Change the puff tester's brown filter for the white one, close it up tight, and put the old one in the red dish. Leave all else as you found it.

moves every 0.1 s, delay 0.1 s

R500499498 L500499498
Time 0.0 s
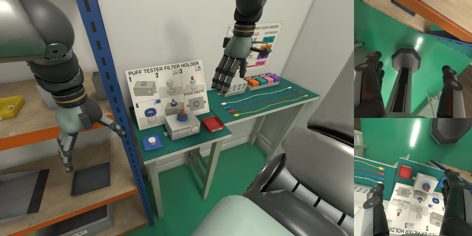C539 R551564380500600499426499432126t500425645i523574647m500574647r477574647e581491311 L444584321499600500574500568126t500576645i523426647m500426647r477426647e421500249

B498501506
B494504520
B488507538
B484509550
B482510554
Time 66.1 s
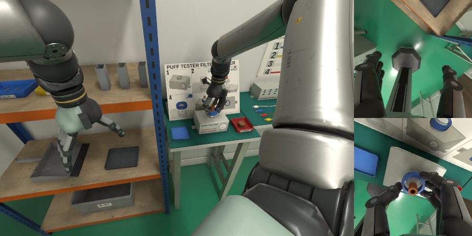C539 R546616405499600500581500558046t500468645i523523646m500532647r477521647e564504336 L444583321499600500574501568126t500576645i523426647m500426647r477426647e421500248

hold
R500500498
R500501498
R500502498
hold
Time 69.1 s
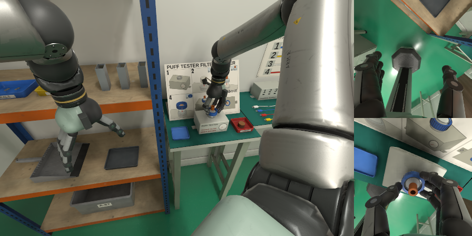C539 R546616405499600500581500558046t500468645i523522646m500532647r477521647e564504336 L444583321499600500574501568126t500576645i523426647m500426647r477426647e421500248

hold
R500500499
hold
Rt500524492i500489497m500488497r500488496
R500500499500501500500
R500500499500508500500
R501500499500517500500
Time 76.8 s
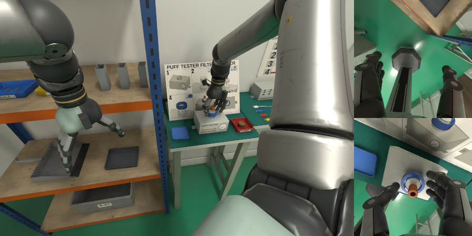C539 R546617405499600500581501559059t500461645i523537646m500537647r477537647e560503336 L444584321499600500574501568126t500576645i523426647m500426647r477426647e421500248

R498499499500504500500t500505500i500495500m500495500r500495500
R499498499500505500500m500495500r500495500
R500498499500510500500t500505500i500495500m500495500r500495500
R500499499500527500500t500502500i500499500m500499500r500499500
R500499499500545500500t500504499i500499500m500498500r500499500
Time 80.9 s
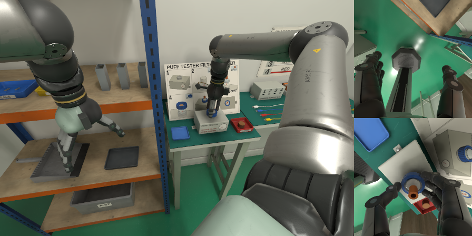C539 R545617405499600500532500595051t500465645i523527646m500534647r477526646e579525342 L444584321499600500574501568126t500576645i523426647m500426647r477426647e421500248

R501499499501455500500t500498500i500504500m500503500r500504500
R501498498500446499500t500495499i500508500m500505500r500508500
R501499498500445499500t500495499i500508500m500503500r500508500
R500499498501445500500t500497499
R500499498501446500500t500499500m500499500e489486498
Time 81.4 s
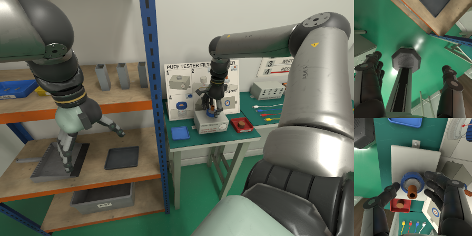C539 R545618405500600500454500589059t500461645i523534646m500538647r477534646e577521341 L444584321499600500574501568126t500576645i523426647m500426647r477426647e421500248

R500498499501445499500t500501500
R500498498500446499500
R500499498500445500500
R500499499501445500500
R500498499501445500500
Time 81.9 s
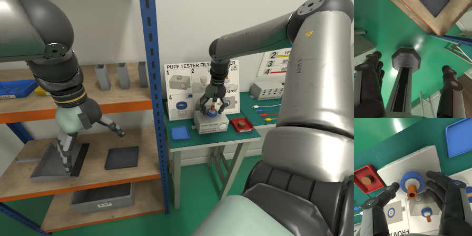C539 R545618405499600500400499505059t500461645i523536646m500537647r477536646e572513339 L444583321499600500574501568126t500576645i523426647m500426647r477426647e421500248

R500498498500446499500
R500499498501445499500
R500499499501446500500
R500499499501445500500
R500499498500446499500e492497501
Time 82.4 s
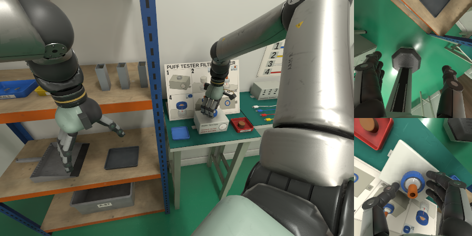C539 R545618405499600500446500416059t500461645i523536646m500537647r477536646e565506337 L444583321499600500574501568126t500576645i523426647m500426647r477426647e421500248

R500498498500446499500e499503502
R500498499501446500500e499502502
R501499499501446500500e497500501
R500498499501446499500e498501502
R500499498501446499500e500503502
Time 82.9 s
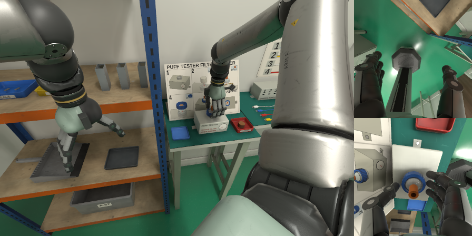C539 R545618405499600500535500406059t500461645i523536646m500537647r477536646e563505337 L444583321499600500574501568126t500576645i523426647m500426647r477426647e421500248

R500499498500446500500e499502502
R500499498500446499500e496501502
R500498499501445499500e497501502
R500498499501445500500e499502502
R500498498500448500500e500503502
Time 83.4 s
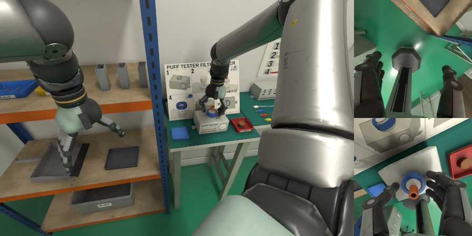C539 R545618405500600500600500494059t500461645i523536646m500537647r477536646e563505337 L444584321499600500574501568126t500576645i523426647m500426647r477426647e421500248

R500499498500457499500
R500499499501470500500
R500499499500484500500
R500498498500495500500
hold
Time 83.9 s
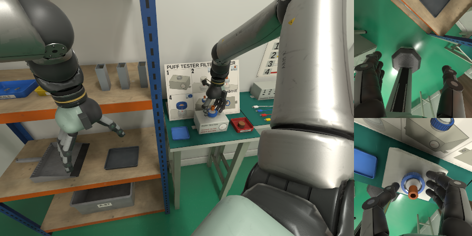C539 R545618405499600500582500557059t500461645i523536646m500537647r477536646e561504337 L444583321499600500574501568126t500576645i523426647m500426647r477426647e421500248

hold
R501499498500502500500t500502500i500499500m500498499r500499500
R501499498500503500500t500505500i500495500m500495499r500495500
R500499498500505500500m500495500
R500498499500510500500t500505500i500496500m500495500r500495500
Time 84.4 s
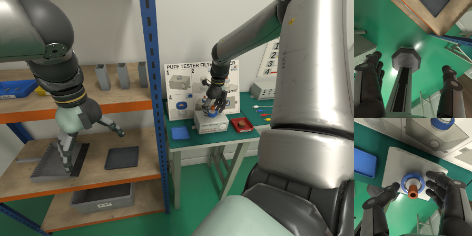C539 R546618405499600500582501558057t500461645i523536646m500536646r477536646e561504337 L444583321499600500574501568126t500576645i523426647m500426647r477426647e421500248

R500498499500527500500t500505500i500496500m500499500r500496500
R500499498500545500500t500501500i500500501r500500501
R501499498500553501500t500504499i500499500m500497500r500499500
R501499499500554501500t500508498i500497499m500494499r500497499
R500499499500555500500t500511498i500496499m500493499r500496499e513517506
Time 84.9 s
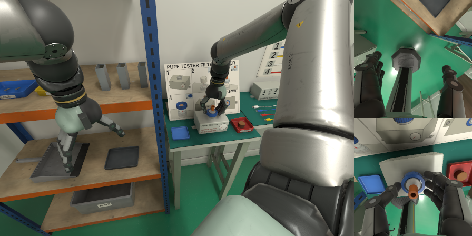C539 R546618405499600500600501500051t500465645i523531647m500534647r477531647e567507337 L444583321499600500574500568126t500576645i523426647m500426647r477426647e421500248

R500499498499555500500t500510498
R501498498499554500500t500511498i500496500m500491499r500496500
R501498498500554500500
R501499498500554500500
R501499498500555501500t500511498
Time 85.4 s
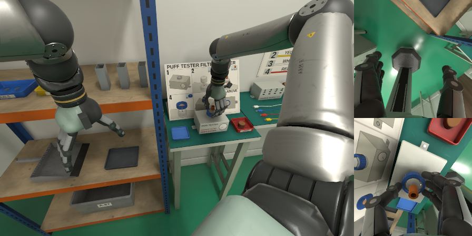C539 R545617405500600500550500414048t500467645i523526646m500533647r477526646e574515339 L444583320499600500574501568126t500576645i523426647m500426647r477426647e421500248

R500499498500555501500
R500498498500555500500m500490499
R500498498499554500500
R500499497500555501500
R499499498500554501500e502506502
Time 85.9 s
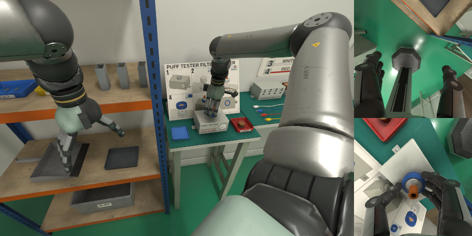C539 R545618405500600500460500408048t500468645i523526646m500534647r477526646e578522341 L444583320499600500574501568126t500576645i523426647m500426647r477426647e421500248

R499498498500554500500t500509498m500490498
R499498498500555500500e496500502
R499499498500555501500t500508499
R499498498500555501500e497500502
R500499499500554501500
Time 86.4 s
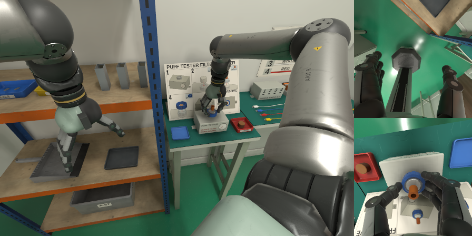C539 R545618405500600500400500499048t500467645i523526646m500533647r477526646e580524341 L444583320499600500574501568126t500576645i523426647m500426647r477426647e421500248

R500499499500555500500m500491498e496499502
R500499499500555501500i500501500r500500499e495496501
R499498499500554501500
R500498499500555501500t500508498e497501502
R500499499500556501500t500509498i500499500
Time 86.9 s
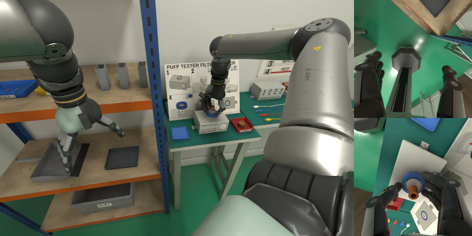C539 R545618405500600500448500585048t500467645i523526646m500533647r477526645e579524341 L444583321499600500574500568126t500576645i523426647m500426647r477426647e421500248

R500499499500553500500t500511498r500499501
R500499499500543500500r500499500
R500498499500531500500
R500499500500516500500
Rt500510498r500499500
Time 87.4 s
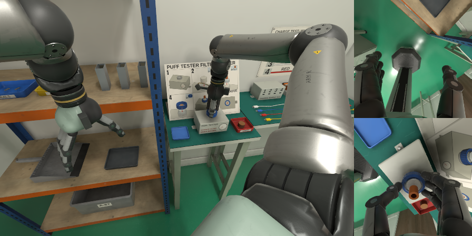C539 R545618405500600500531500595048t500467645i523526646m500533647r477525646e580526342 L444583321499600500574501568126t500576645i523426647m500426647r477426647e421500248

hold
Rt500509498
R501498499t500507499m500493499
R501498499501498500500t500502500m500498500r500499500
R501499499501496500500t500499500i500501500m500501500r500501500
R500499499500495500500
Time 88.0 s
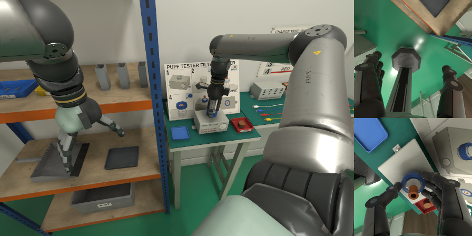C539 R545618405500600500535500594049t500467645i523526646m500533647r477525646e580527342 L444583321499600500574501568126t500576645i523426647m500426647r477426647e421500248

R500499499500490500500i500502500m500501500r500502500
R500499499500473500500t500499500i500502500m500501500r500502500e494492500
R501498498501455500500t500498500i500504500m500504500r500504500
R501498498501447500500t500495499i500508500m500506499r500508500
R500499498500445499500t500495500i500508501m500504500r500508501
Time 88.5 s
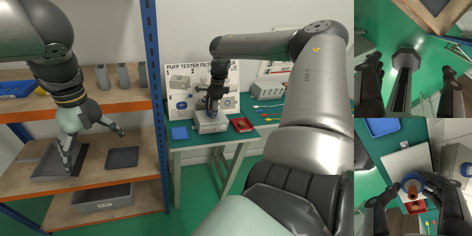C539 R545618405499600500494500600054t500464645i523528646m500535647r477528646e579524341 L444584321499600500574501568126t500576645i523426647m500426647r477426647e421500248

R500499499500446499500t500498500m500501500r500507501
R500498499501445500500i500503500m500498500
R500498498501446500500t500501500i500502500m500498500
R500498498501446499500
R500499498500445499500
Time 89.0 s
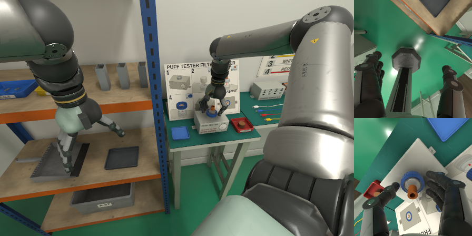C539 R545618405499600500411499545059t500461645i523536647m500538647r477536647e576518340 L444584321499600500574501568126t500576645i523426647m500426647r477426647e421500248

R500499499500446500500e484486499
R500499499501446500500
R500498499501445500500
R500498498501445499500
R500499498501445499500
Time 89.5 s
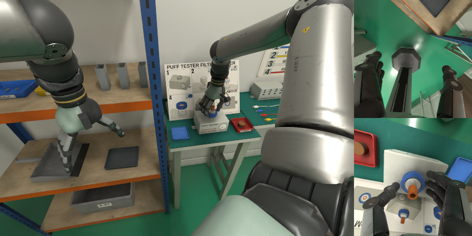C539 R545618405499600500416499446059t500461645i523537647m500537647r477537647e569510338 L444584321499600500574501568126t500576645i523426647m500426647r477426647e421500248

R500499498500446500500
R500499499500447500500e488495501
R500498499501446499500e493499501
R500499499501448499500e499502501
R500498499501458500500e500503502
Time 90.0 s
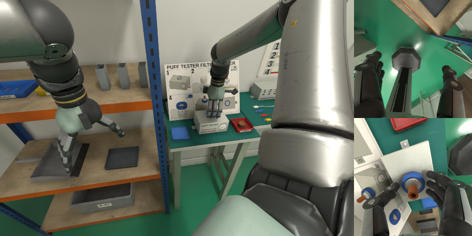C539 R545618405500600500504500400059t500461645i523537647m500537647r477537647e563505337 L444584321499600500574501568126t500576645i523426647m500426647r477426647e421500248

R500498499500472500500
R500499498500487500500
hold
hold
R500498499500500500500
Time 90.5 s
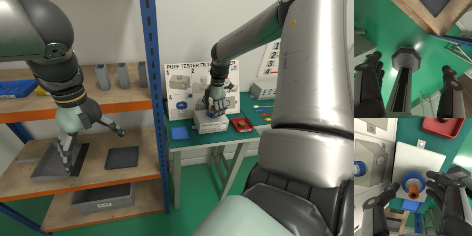C539 R545618405499600500548500412059t500461645i523537647m500537647r477537647e563505337 L444583321499600500574501568126t500576645i523426647m500426647r477426647e421500248

hold
R500499498t500502500i500498500m500498500r500498500
R501499498500501500500t500505500i500495500m500495500r500495500
R502498498500502500500t500509500i500491500m500492500r500491500
R501498498501503500500t500511500i500489500m500489500r500489500
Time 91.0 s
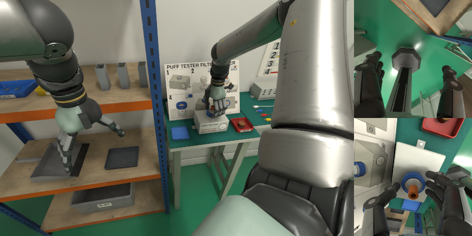C539 R546618405499600500547500412053t500463645i523534647m500534647r477534647e563505337 L444583321499600500574501568126t500576645i523426647m500426647r477426647e421500248

R500499498501503500500t500512500i500489500m500501500r500489500
R500499498500505500500t500510498i500497499m500495499r500497499
R500499498499509500500t500520494i500495498m500487497r500495498
R500499497499525500500t500528488i500491496m500481495r500490496
R501499497500542500500t500527489
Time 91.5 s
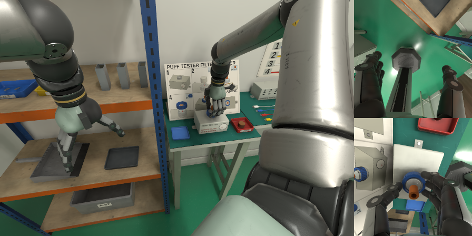C539 R546618405499600500535500406047t500469645i523525646m500534647r477525646e564505337 L444583320499600500574501568126t500576645i523426647m500426647r477426647e421500248

R501499496500549500500t500529488i500487496m500477494r500486496
R500498496500551501500t500529489i500488497m500477495r500487497
R500498497500551501500
R500498497499550500500i500490498
R500498497499551500500
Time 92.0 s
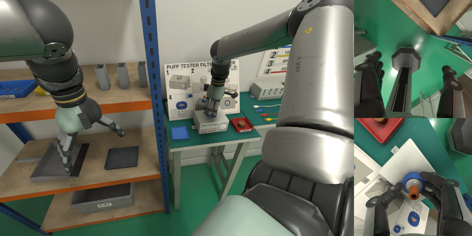C539 R546618405499600500454500411046t500469645i523523645m500533647r477524646e571511338 L444583320499600500574501568126t500576645i523426647m500426647r477426647e421500248

R499498497500551500500
R499498497500551501500
R499498498500551501500
R499498498500550500500
R499498498500548500500
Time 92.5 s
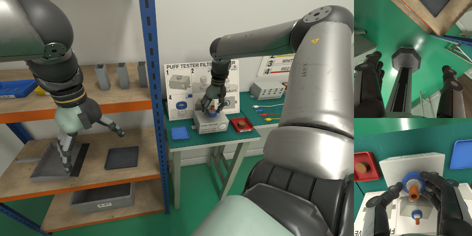C539 R546618405499600500400499496046t500470645i523523646m500533647r477524646e576518340 L444583320499600500574501568126t500576645i523426647m500426647r477426647e420500248

R499498499500538501500
R500498499500526501500
R500498499500520500500
R500498499500519500500
R500498499500519500500
